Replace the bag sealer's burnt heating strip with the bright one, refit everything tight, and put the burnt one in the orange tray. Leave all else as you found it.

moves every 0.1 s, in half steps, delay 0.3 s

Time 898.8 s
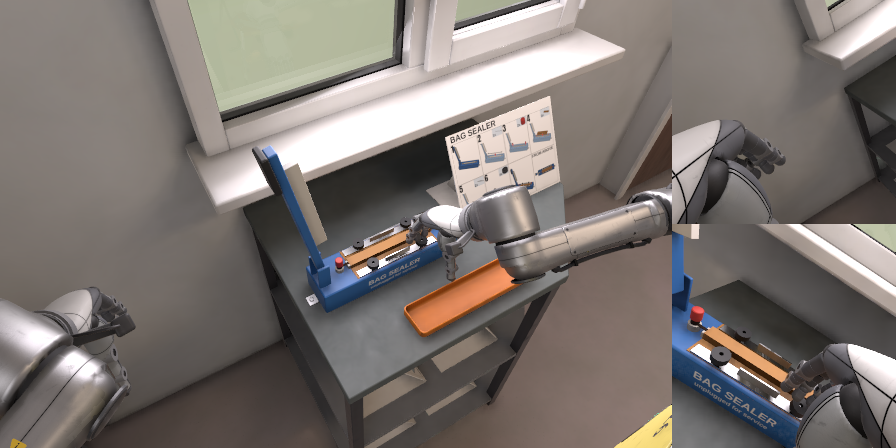C547 R546675389492600496453499588098t509494634i525608636m507608636r489606632e650623370 L421636321508600504547500412104t509510633i525388635m506387635r489387631e420586207

R471520482r500501500e466520506
R460518479
R456516475i503497501
R454516469i503498500m503495500
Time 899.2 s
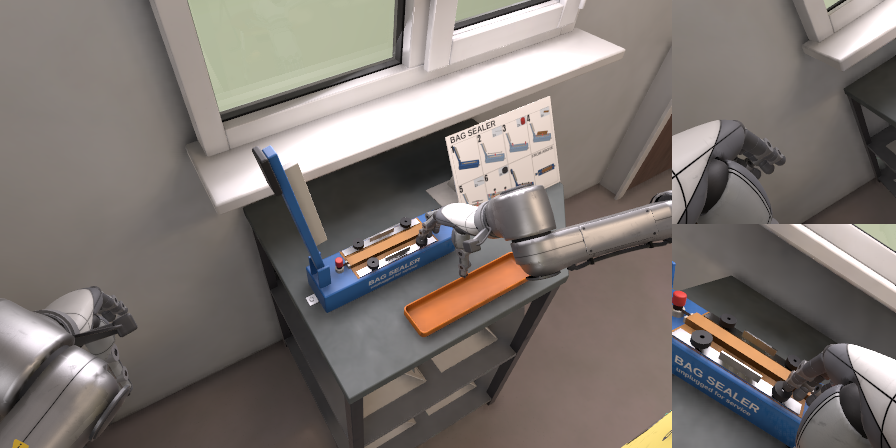C547 R545677389490600499453497588101t509494634i523611635m504610635r489609632e651624368 L421636321508600504547500412104t509510633i525388635m506387635r489387631e419586207

R456512471i503499500m504491502
R476492478m504488502
R508472493m502497501r503489503
R554472520m501500500r501489502e549458509
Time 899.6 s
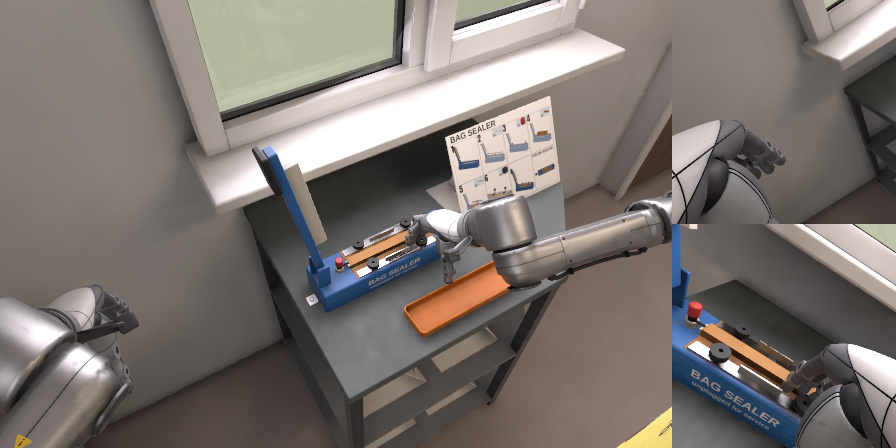C547 R536678385491600498454497589099t509494634i525608635m505610635r487618629e642629369 L421636321508600504547500412104t509510633i525388635m506387635r489387631e419586207

R581488538i499500500m499501500r500495501e576448499
R562514532r500501500e556470492
R523532510m499501500
R487526491r500502499
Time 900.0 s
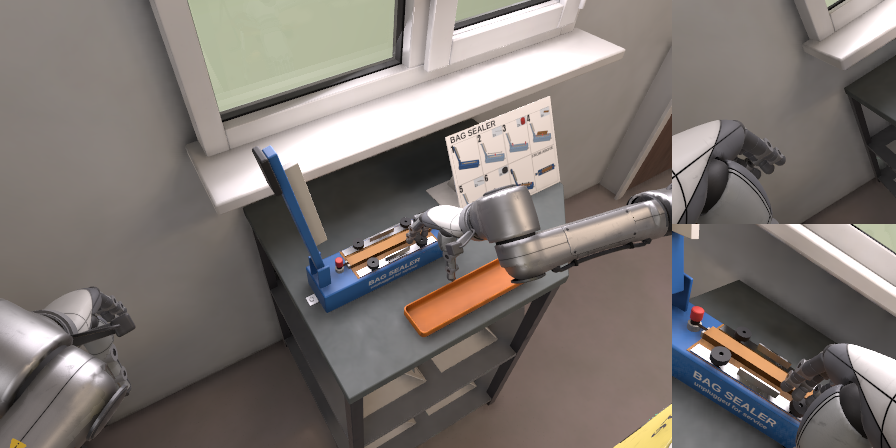C547 R546675389492600496453499588098t509494634i525608635m507608635r489606632e650623370 L421636321508600504547500412104t509510633i525388635m506387635r489387631e420586207

R471520482
R460516479
R456514475i503496502m502500500
R452514469m503497501
